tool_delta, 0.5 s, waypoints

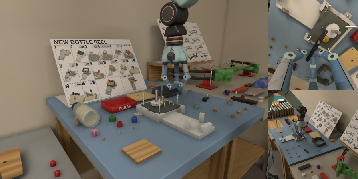R 153 158 616, 6 100 -6, -63 8 77, 12, tips 0 -18 147, 9 6 146, -11 7 146. Base. Camera 243, 0 26 97, 100 1 0

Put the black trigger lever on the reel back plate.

R509491522501501508488t500504498i499496499m500498499
